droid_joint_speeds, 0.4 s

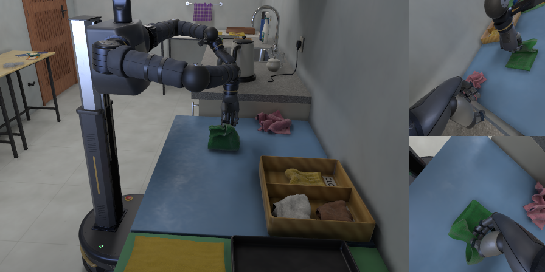R joints 84 15 -98 89 83 -87 -16, 479 -59 107, 0 -68 -73, -1 73 -68, 1, tips 18 43 123, 22 59 126, 4 58 125, -12 53 122, -28 55 110. L joints 96 82 -94 128 80 -55 20, 448 272 222, 0 0 -100, -86 51 0, 29, tips 15 -25 124, 21 -69 126, 4 -69 125, -13 -70 121, -27 -72 110. Torso joints 689. Base. Camera 558 -1333 670, -11 89 -43, 99 14 2

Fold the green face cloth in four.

[-0.04, -0.55, -0.16, -0.53, -0.05, -0.27, 0.04, 1.00, 0.000, 0.003, 0.000, 0.000, 0.000, 0.000, 0.000, 0.000, 0.000, 0.000, 0.000, 0.000, 0.000, 0.000, 0.000, 0.00, 0.00, 0.00, 0.00, 0.00, 0.00, 0.00, 0.70, 0.000, 0.000, 0.000, 0.000, 0.000, 0.000, 0.000, 0.000, 0.000, 0.000, 0.000, 0.000, 0.000, 0.000, 0.000, 0.000, 0.000, 0.000, 0.000]
